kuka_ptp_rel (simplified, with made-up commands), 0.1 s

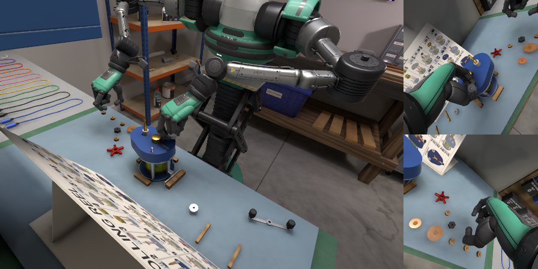R joints 92 67 -109 119 41 -54 72, 482 -234 113, 0 0 -100, 100 -1 0, 18, tips 17 24 106, 17 70 108, 7 43 74, -10 41 66, -21 39 59. L joints 81 46 -91 115 49 -58 50, 479 52 150, 1 0 -100, -88 48 -1, 15, tips 17 -32 124, 24 -62 125, 6 -63 125, -10 -40 60, -21 -40 55. Torso joints 292. Base. Camera 857 358 525, -70 -38 -60, -56 82 12

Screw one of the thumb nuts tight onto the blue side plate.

R: GRIP(18.2)
L: PTP_REL {A1 0.54, A2 0.42, A3 -0.24, A4 -2.65, A5 9.70, A6 3.71, A7 -14.77}
L: GRIP(0.3)
L: SET_ring({ring_x 0.1, ring_y -0.9, ring_z -1.7})
L: SET_little({little_x -0.3, little_y -0.8, little_z -1.3})
